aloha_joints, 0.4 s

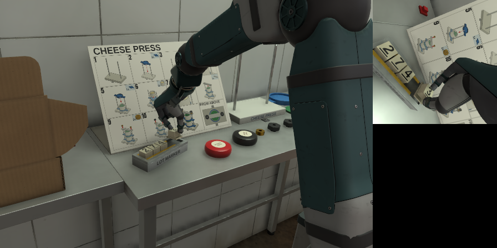R joints 101 15 102 29 -33, -53 -546 69, -33 3 -94, 26 -96 -12, 10, tips 15 29 124, 16 63 125, 7 45 62. Torso joints 458. Base. Camera 400 103 430, -55 -73 -40, -81 59 5
[1.765, 0.256, 1.781, 0.506, -0.583, 0.11, 0.015, 0.029, 0.124, 0.016, 0.063, 0.125, 0.007, 0.045, 0.062, 0.458, 0.000, 0.000, 0.000]

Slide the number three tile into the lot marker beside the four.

[1.770, 0.267, 1.780, 0.490, -0.585, 0.00, 0.016, 0.040, 0.121, 0.017, 0.051, 0.122, 0.007, 0.045, 0.062, 0.458, 0.000, 0.000, 0.000]
